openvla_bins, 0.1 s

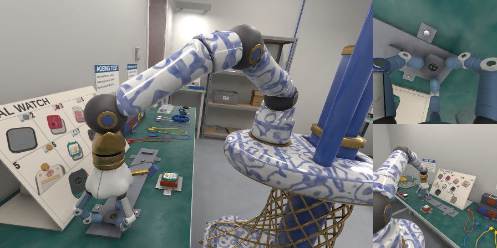R -170 218 406, -10 94 33, -13 32 -94, 41, tips 0 -29 132, 24 14 133, -25 14 132. Camera 1170, 9 -94 -33

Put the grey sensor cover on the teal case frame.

128 128 128 128 128 128 41 128 130 128 127 127 128 129 127 128
